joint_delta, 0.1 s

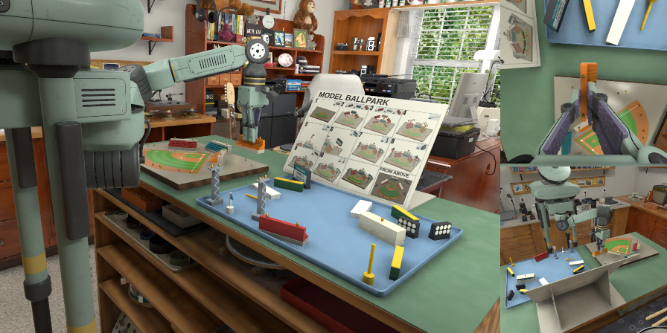R joints -62 108 72 94 70 106 49, 708 103 130, 0 0 -100, -100 -6 0, 9. Torso joints 607. Base. Camera -66 -699 349, 67 69 -27, 73 -68 5

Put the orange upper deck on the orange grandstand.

R463502506492501498717496 T501 B500500500
